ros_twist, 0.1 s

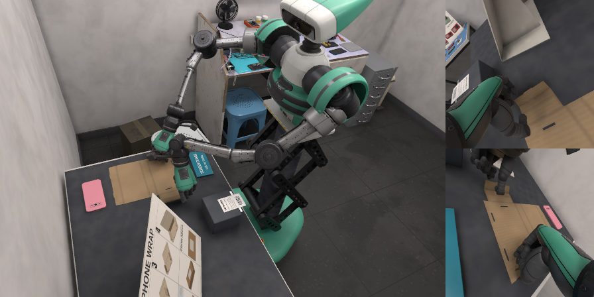R 529 -110 15, 1 0 -100, 78 63 1, 0, tips 21 44 80, 18 46 124, 6 43 75, -10 41 66, -22 38 59. L 530 94 24, 1 -14 -99, -1 -99 14, 29, tips 16 -17 107, 16 -79 109, 6 -44 74, -10 -40 66, -21 -39 60. Base. Camera 748 801 995, -34 -64 -69, -91 40 9

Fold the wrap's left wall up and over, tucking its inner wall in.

right_twist: {linear: {x: 0.000, y: 0.000, z: 0.000}, angular: {x: 0.00, y: 0.00, z: 0.00}}
right_gripper: {position: 0.000}
right_thumb: {thumb_x: 0.000, thumb_y: 0.000, thumb_z: 0.000}
right_index: {index_x: 0.000, index_y: 0.000, index_z: 0.000}
right_middle: {middle_x: 0.000, middle_y: 0.000, middle_z: 0.000}
right_ring: {ring_x: 0.000, ring_y: 0.000, ring_z: 0.000}
right_little: {little_x: 0.000, little_y: 0.000, little_z: 0.000}
left_twist: {linear: {x: -0.001, y: 0.029, z: -0.039}, angular: {x: 0.00, y: 0.00, z: 0.00}}
left_gripper: {position: 0.029}
left_thumb: {thumb_x: 0.000, thumb_y: 0.000, thumb_z: 0.000}
left_index: {index_x: 0.011, index_y: 0.019, index_z: -0.011}
left_middle: {middle_x: 0.000, middle_y: 0.000, middle_z: 0.000}
left_ring: {ring_x: 0.000, ring_y: 0.000, ring_z: 0.000}
left_little: {little_x: 0.000, little_y: 0.000, little_z: 0.000}
cmd_vel: {linear: {x: 0.000, y: 0.000}, angular: {z: 0.00}}
